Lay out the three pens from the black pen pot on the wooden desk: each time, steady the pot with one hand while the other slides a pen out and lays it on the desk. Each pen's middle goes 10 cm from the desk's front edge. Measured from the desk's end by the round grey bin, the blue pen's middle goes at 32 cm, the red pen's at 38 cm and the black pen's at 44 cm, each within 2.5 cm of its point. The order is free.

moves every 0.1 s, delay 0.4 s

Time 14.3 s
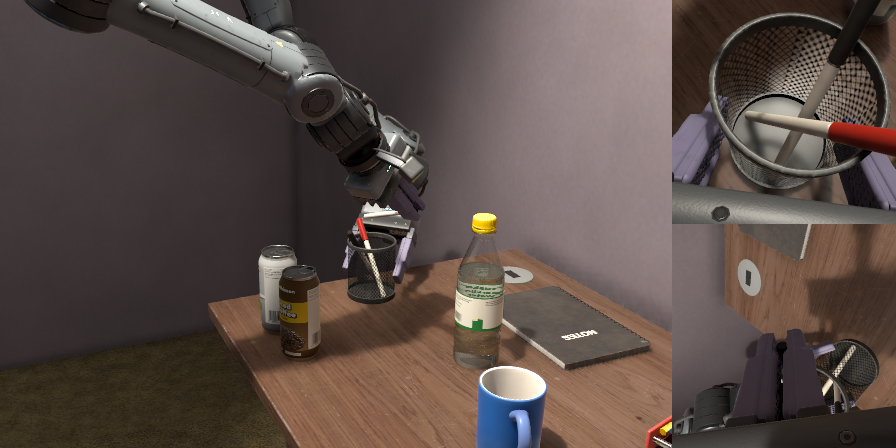C519 R528592515551573545449568448008e434505451 L514628545470564429408500540079e477545620

R486514479507513510500
R485515478507514510500
R484516477507514509500
R482516477507514509500
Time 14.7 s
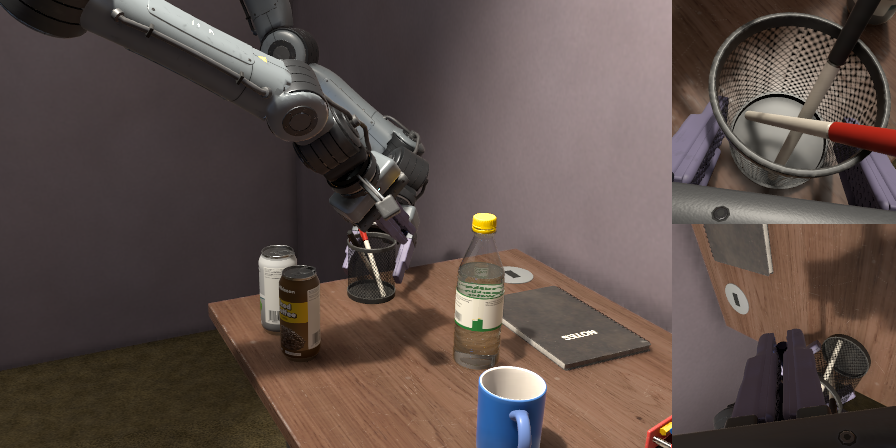C519 R524597507550574544433566466008e429506450 L514628545470564429408500540079e477545620

R481516477507514509500
R481517478506514510500
R480518478506515510500
R480518479505515509500
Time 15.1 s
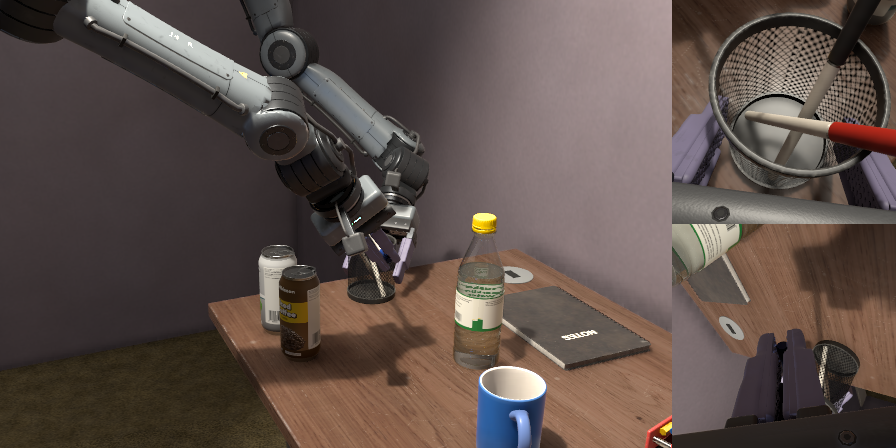C519 R517603497548577542419557488008e424507449 L514628545470564429408500540079e477545620

R479519479505515509500
R479519480505515509500
R479519480504515509500e493501500
R480519482504515509500
